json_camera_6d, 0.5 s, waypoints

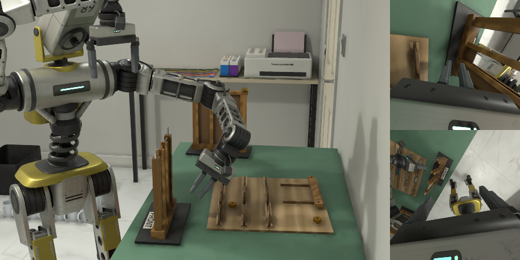R -213 -157 1418, 1 95 30, -81 19 -55, 110. L 8 183 1590, -55 78 31, -83 -55 -8, 19. Base. Camera 762, -1 -95 -30
{"right": {"position": [-0.213, -0.157, 1.418], "rotation": [0.582, 0.236, -0.778, -0.813, 0.186, -0.552], "gripper": 0.110}, "left": {"position": [0.008, 0.183, 1.590], "rotation": [-0.111, 0.296, -0.949, -0.831, -0.551, -0.075], "gripper": 0.019}, "base": [0.000, 0.000, 0.000]}

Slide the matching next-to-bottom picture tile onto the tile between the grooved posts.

{"right": {"position": [-0.213, -0.157, 1.418], "rotation": [0.582, 0.236, -0.778, -0.813, 0.186, -0.552], "gripper": 0.110}, "left": {"position": [0.206, 0.200, 1.591], "rotation": [-0.092, 0.301, -0.949, -0.995, -0.060, 0.077], "gripper": 0.019}, "base": [0.000, 0.000, 0.000]}
